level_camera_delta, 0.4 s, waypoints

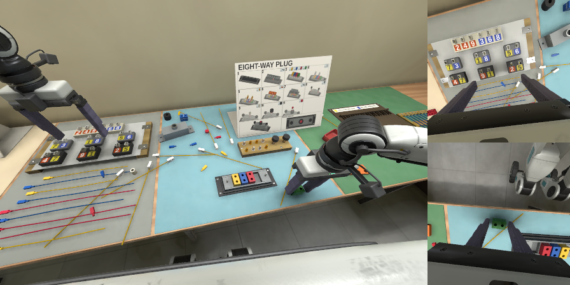R 279 459 187, 0 100 0, -99 0 -11, 54. L -432 337 322, 0 100 0, 100 0 10, 128. Base. Head -6 50. Camera 484, 0 76 65, 100 0 0

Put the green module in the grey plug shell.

R500500500500500500446 E500500
